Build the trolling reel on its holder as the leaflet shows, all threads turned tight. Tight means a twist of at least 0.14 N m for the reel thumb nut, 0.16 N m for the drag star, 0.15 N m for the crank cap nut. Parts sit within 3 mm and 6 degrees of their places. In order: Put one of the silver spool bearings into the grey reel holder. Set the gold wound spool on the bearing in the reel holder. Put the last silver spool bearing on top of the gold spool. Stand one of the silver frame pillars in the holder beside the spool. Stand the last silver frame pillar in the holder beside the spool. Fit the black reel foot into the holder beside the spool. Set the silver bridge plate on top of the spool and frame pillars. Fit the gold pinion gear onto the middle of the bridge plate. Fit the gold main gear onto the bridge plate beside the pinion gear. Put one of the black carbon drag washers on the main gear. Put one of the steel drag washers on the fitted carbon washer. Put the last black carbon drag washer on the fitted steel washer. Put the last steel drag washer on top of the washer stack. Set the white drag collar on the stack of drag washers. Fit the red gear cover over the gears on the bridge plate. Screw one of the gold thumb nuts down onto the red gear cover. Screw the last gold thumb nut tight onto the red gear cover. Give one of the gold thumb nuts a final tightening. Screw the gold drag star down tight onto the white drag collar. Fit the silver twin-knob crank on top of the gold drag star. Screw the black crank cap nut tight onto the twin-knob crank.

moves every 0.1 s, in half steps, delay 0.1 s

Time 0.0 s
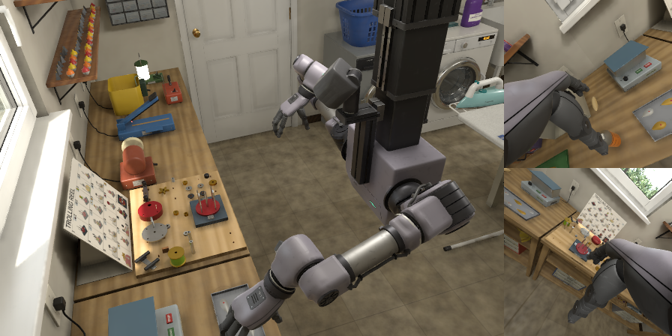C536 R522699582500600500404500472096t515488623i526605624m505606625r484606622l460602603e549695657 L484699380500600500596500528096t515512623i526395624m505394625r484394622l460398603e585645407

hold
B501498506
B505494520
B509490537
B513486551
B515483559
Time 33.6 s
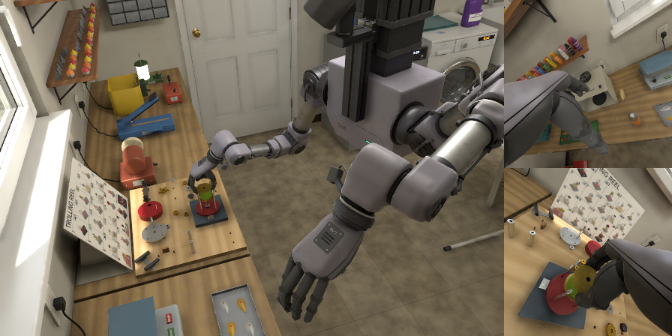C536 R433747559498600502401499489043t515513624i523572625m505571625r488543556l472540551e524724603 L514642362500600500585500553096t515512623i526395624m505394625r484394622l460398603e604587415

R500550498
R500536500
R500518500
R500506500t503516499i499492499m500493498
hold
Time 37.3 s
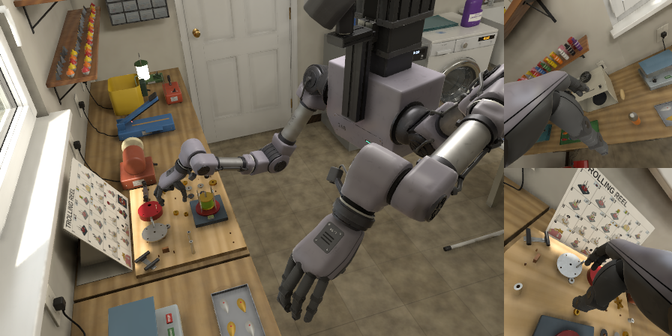C536 R407742540499600502401499489066t515506625i524587626m505587625r489540566l473538559e503722570 L514642361500600500585500553096t515512623i526395624m505394625r484394622l460398603e604587415

R498510500
hold
hold
B500499500
B497493505
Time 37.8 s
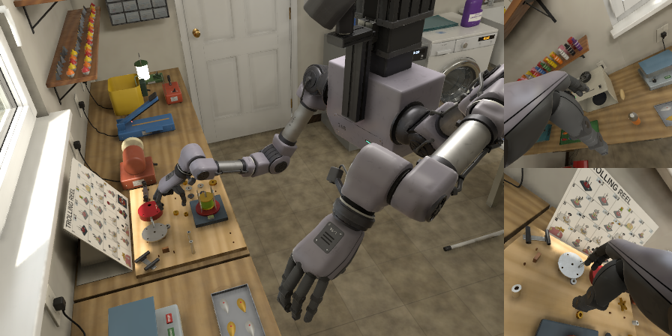C536 R406746539498600502401498489066t515506625i524587626m505587625r489540566l473538559e504722569 L514642362500600500585500553096t515512623i526395624m505394625r484394622l460398603e604587415

B492481515
B487468525
B483457534
B481449539
R500500502 B480444543
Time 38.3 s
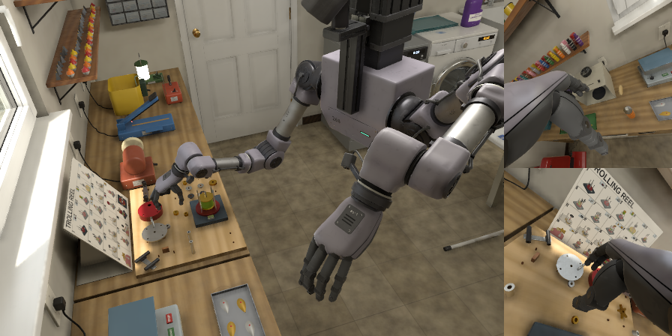C536 R403746540498600502402498481066t515506625i524587626m505587625r489540566l473538559e499722577 L525642372500600500580500560096t515512623i526395624m505394625r484394622l460398603e609587430

B480444543
B480447541
B483455535
B487465527
B492479517
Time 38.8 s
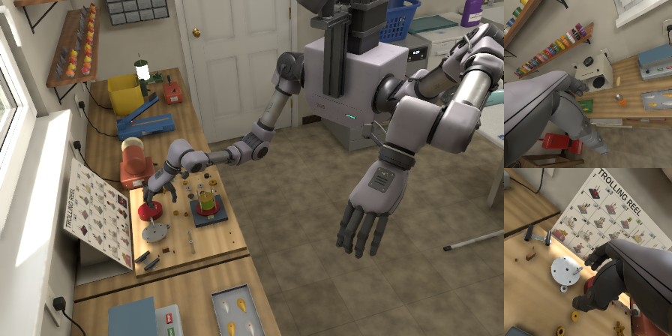C536 R396746543498600502406498466066t515506625i524587626m505587625r489540566l473538559e485722593 L542642395500600500570500571096t515512623i526395624m505394625r484394622l460398603e617587465

B496491508
hold
hold
hold
hold
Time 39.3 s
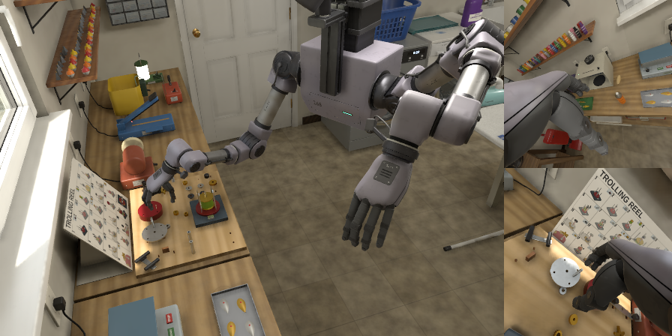C536 R395746542498600501407498464066t515506625i524587626m505587625r489540566l473538559e482722596 L544642397500600500569500573096t515512623i526395624m505394625r484394622l460398603e618587472

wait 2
Rt499498500i500503500m500495499
Rt500492500i501508500m500478490
Rt500486500i502514500m500464472
Rt500485499i501513499m500466460
Rt500490498i501508498m500481463
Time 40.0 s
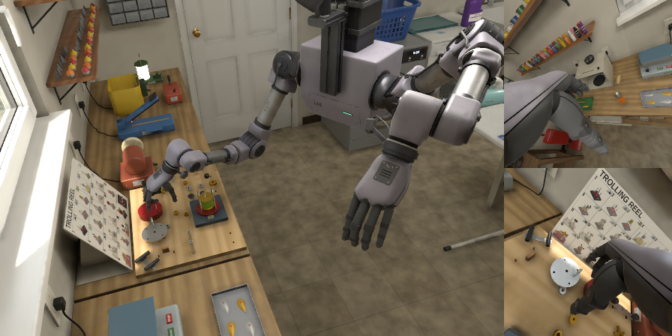C536 R395746543498600501407498464068t515495625i525600626m505555604r489540566l473538559e482722596 L544642398500600500569500573096t515512623i526395624m505394625r484394622l460398603e618587472

hold
hold
Rm500500497
hold
hold
R500504500500506500500t500507502i500501500
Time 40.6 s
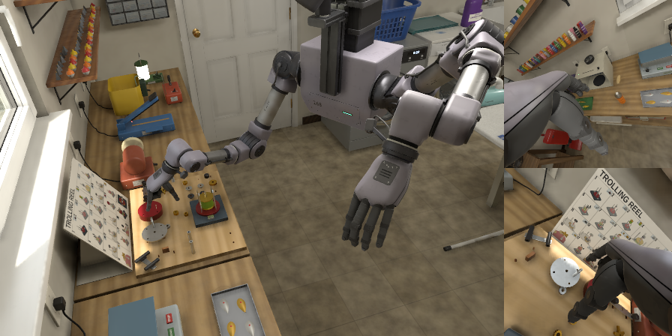C536 R395746543498600501407498464069t515488623i525601626m505544574r489540566l473538559e482722596 L544642398500600500569500573096t515512623i526395624m505394625r484394622l460398603e618587472

R500506500500514500500t500511502i500497500
R502512498500520500500t500513501i499493500
R502516498500528500500t500511497i499491499
R502518500500534500500t500509493i499491497
R500520500500536500500t500509489i499491492
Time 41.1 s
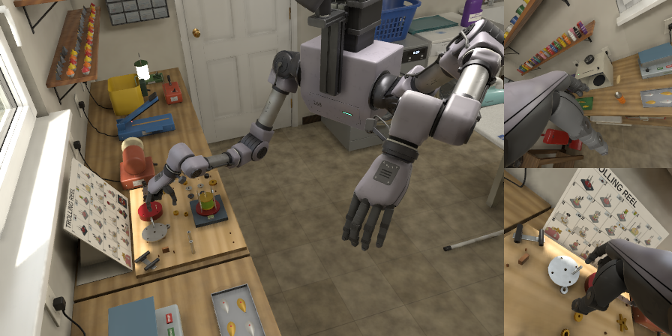C536 R395748542498600501402498482048t515504623i525592625m505544574r489540566l473538559e484722593 L544642398500600500569500573096t515512623i526395624m505394625r484394622l460398603e618587472

R500522500500538500500t500509487i499490489
R500522500498538502500t500510490i499491487
R500522500500538502500t500510495i499491492
R502524500500538500500t500504498i499491496
R500522498500538500500t500503500i500497499
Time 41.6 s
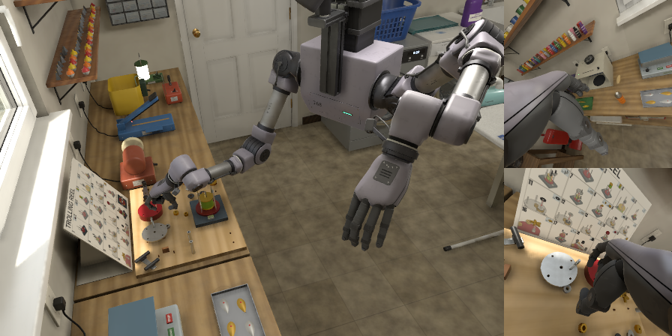C536 R396754543498600501402498518025t515520608i523575610m505544574r489540566l473538559e486721585 L544642398500600500569500573096t515512623i526395624m505394625r484394622l460398603e618587472

R500524500500538500500t500503500i500496500
R502524500500538500500t501508499i500493498m500500499r500500499l500500499
R502524500500538502500t500499500i500499500m500499500r500500501l500499500
R500524500500538502500t500499500i500499500m500500501l500500501
R500526500500538500500i500502501m500500501r500500501l500500501
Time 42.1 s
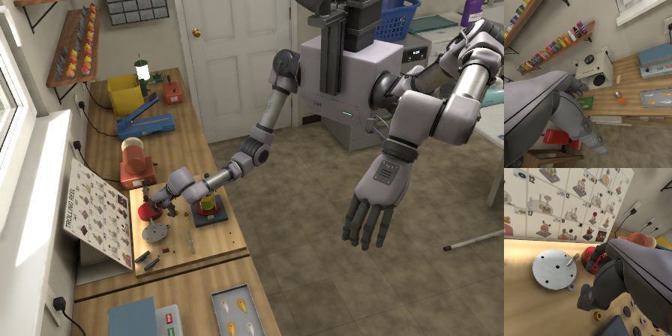C536 R396761542498600501414497552017t516524608i523569609m505543574r489540566l473537559e485718578 L544642398500600500569500573096t515512623i526395624m505394625r484394622l460398603e618587472

R500526500500536500500
R500528500500536500500
R500528500500534500500
R500528500500530502500
R500524500500520500500
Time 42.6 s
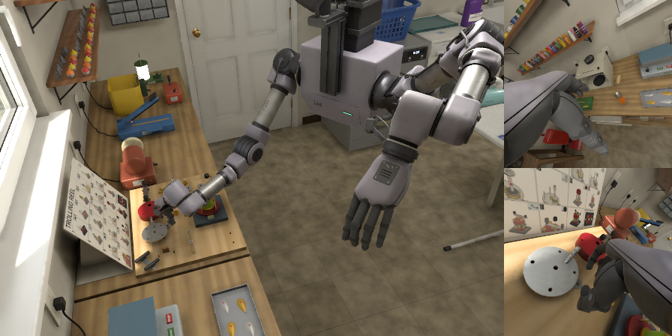C536 R396769542498600502437497577019t516523608i523569610m505544575r489540567l473537560e480711570 L544642398500600500569500573096t515512623i526395624m505394625r484394622l460398603e618587472

R502522500500512500500
R500512500500506500500
hold
hold
hold
R500500500
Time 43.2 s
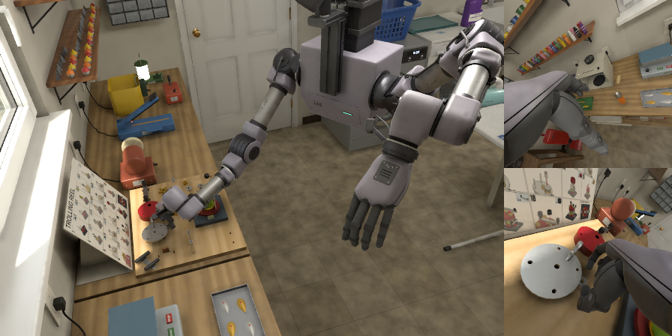C536 R396772543498600502443497582019t516523608i523569610m505544575r489540567l473537560e477706566 L544642398500600500569500573096t515512623i526395624m505394625r484394622l460398603e618587472

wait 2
R500512500
R500522500
R500522498
R500518498
R500510500
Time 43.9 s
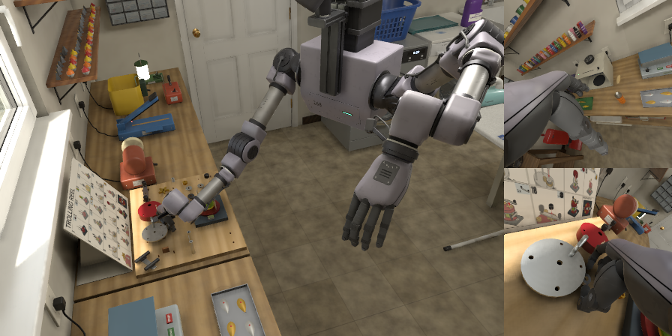C536 R396776542498600502443497582019t516523608i523569610m505544575r489540567l473537560e476704565 L544642398500600500569500573096t515512623i526395624m505394625r484394622l460398603e618587472

hold
Rt500500501
hold
Rt500501501i500498500
Rt500505500i500495500
hold
R500504502i500495500
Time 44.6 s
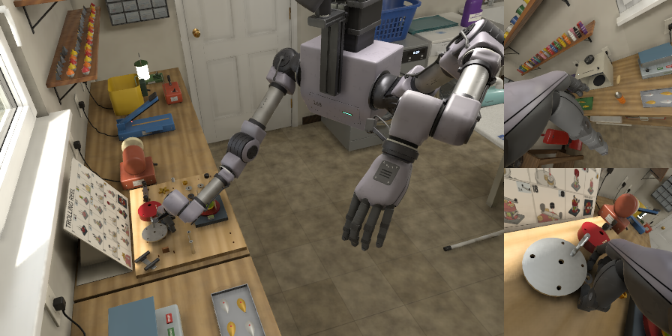C536 R396777542498600502443498582014t516525608i523566610m505544575r489540567l473537560e475704564 L544642398500600500569500573096t515512623i526395624m505394625r484394622l460398603e618587472

Ri500495500
Ri500495500
Rt500502501i500495500
Rt500503501i500495500
Rt500501500i500499499r500500499
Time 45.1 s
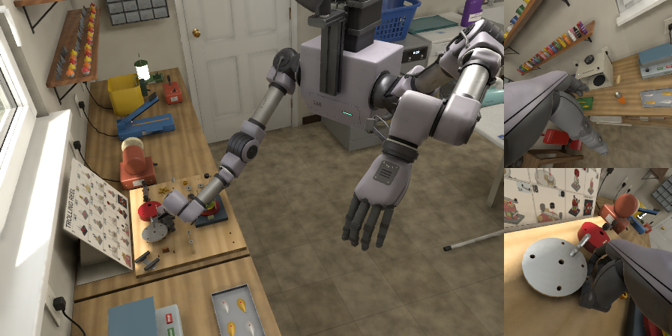C536 R396777542498600502443497582009t515528608i522559610m505544575r489540567l473537560e475704564 L544642398500600500569500573096t515512623i526395624m505394625r484394622l460398603e618587472

R502504502t501503499i500498498m500500498r500500498l500500498
Ri500497498m500500497r500500497
R504502503t501504499i500496498m500500497r500500497l500500497
R505502505m500500497r500500497
R507502507t500504500i500496499m500500497r500500497l500500498
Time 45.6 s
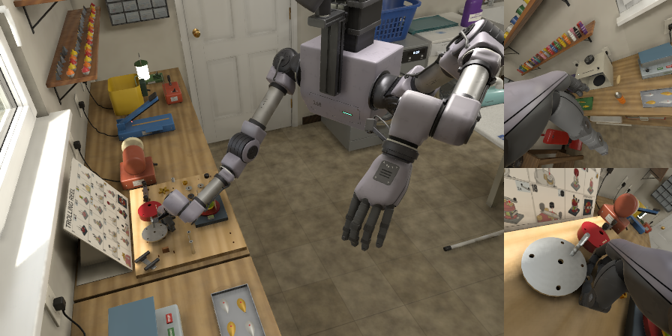C536 R396777543498600502443497582007t516529607i522559609m505544571r489540563l473538557e476704565 L544642398500600500569500573096t515512623i526395624m505394625r484394622l460398603e618587472

R509500509m500500497r500500497l500500498
R509496507m500500497r500500497l500500498
R507490505
R504480503t501504499m500500497r500501498l500501498
R502474502
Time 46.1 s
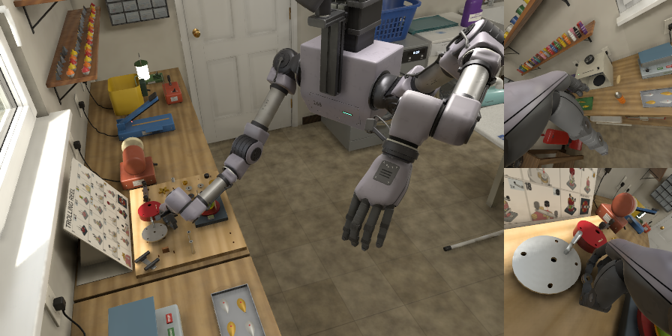C536 R398775544498600502443497582007t515529608i522559610m505544567r489540559l473538554e478708568 L544642398500600500569500573096t515512623i526395624m505394625r484394622l460398603e618587472

R500482500
hold
Rt501504498m500501499r500501499l500501499
hold
R500498500
